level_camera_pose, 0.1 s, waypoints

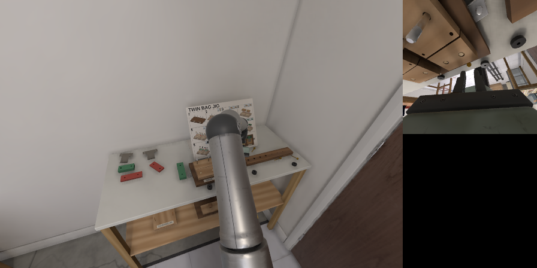R 168 622 543, -10 82 -56, 98 0 -18, 19. Base. Camera 678, 0 59 81, 100 0 0
R542655386490582444598500482019 B500500500

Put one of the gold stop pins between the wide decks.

R542658386490583444599500483019
